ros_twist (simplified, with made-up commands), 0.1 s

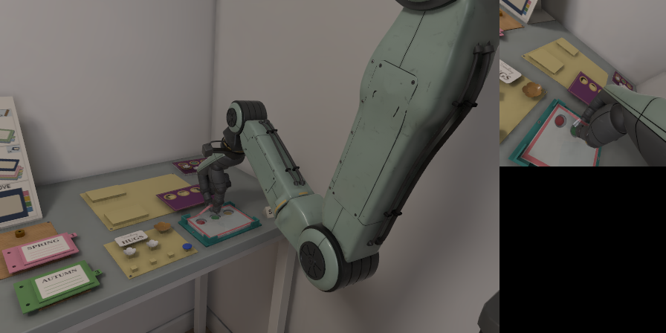R 549 -38 34, -18 -2 -98, 98 1 -18, 0, tips 20 52 147, 22 71 148, 8 54 76, -13 52 68. Base. Camera -110 393 461, 72 -58 -37, -60 -80 8

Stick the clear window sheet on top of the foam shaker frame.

twist: {linear: {x: 0.006, y: -0.002, z: -0.004}, angular: {x: 0.07, y: -0.50, z: 0.08}}
gripper: {position: 0.000}
thumb: {thumb_x: 0.000, thumb_y: -0.027, thumb_z: 0.000}
index: {index_x: -0.005, index_y: 0.021, index_z: 0.000}
middle: {middle_x: 0.000, middle_y: 0.000, middle_z: 0.000}
ring: {ring_x: 0.000, ring_y: 0.000, ring_z: 0.000}
cmd_vel: {linear: {x: 0.000, y: 0.000}, angular: {z: 0.00}}
